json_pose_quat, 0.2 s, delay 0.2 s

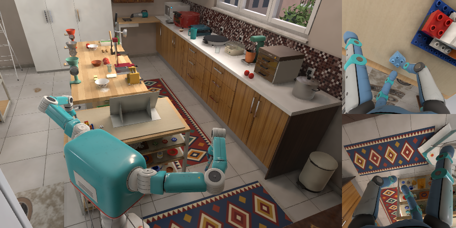R 480 -393 201, 1 1 -100, -7 100 1, 17, tips 0 -16 123, 95 0 110, 0 15 123, -96 0 108. L 231 760 66, 0 0 -100, 70 -72 0, 15, tips 0 14 123, 95 0 110, 0 -14 123, -96 0 109. Base. Camera -467 -779 1202, 66 50 -56, 63 -78 4
{"right": {"position": [0.480, -0.393, 0.201], "rotation": [0.004, -0.034, 0.999, 0.003], "gripper": 0.017, "thumb": [0.000, -0.016, 0.123], "index": [0.095, 0.000, 0.110], "middle": [0.000, 0.015, 0.123], "ring": [-0.096, 0.000, 0.108]}, "left": {"position": [0.231, 0.760, 0.066], "rotation": [0.002, -0.927, -0.376, 0.001], "gripper": 0.015, "thumb": [0.000, 0.014, 0.123], "index": [0.095, 0.000, 0.110], "middle": [0.000, -0.014, 0.123], "ring": [-0.096, 0.000, 0.109]}, "base": [0.000, 0.000, 0.000]}

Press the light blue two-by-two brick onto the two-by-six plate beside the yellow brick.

{"right": {"rotation": [0.005, -0.034, 0.999, 0.003], "index": [0.097, 0.000, 0.108], "middle": [0.000, 0.016, 0.123], "ring": [-0.096, 0.000, 0.109]}, "left": {"position": [0.236, 0.762, 0.044], "rotation": [0.006, -0.925, -0.379, 0.001], "gripper": 0.016, "index": [0.097, 0.000, 0.108], "middle": [0.000, -0.015, 0.123], "ring": [-0.097, 0.000, 0.109]}}
